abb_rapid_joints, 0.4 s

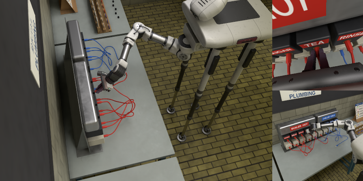R joints 35 108 -93 98 -112 69 72, 889 132 207, 66 -2 -75, -1 -100 2, 12. Torso joints 664. Base. Camera 936 1148 1640, -17 -55 -82, -97 25 3
MoveAbsJ [34.5,108.0,-92.5,97.7,-112.1,69.4,71.6], vmax, fine, tool0;
g_MoveTo 11.9;
Set_torso [663.7];
Set_base [0.0,0.0,0.0];

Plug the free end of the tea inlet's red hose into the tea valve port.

g_MoveTo 31.0;
Set_base [0.1,0.0,0.0];
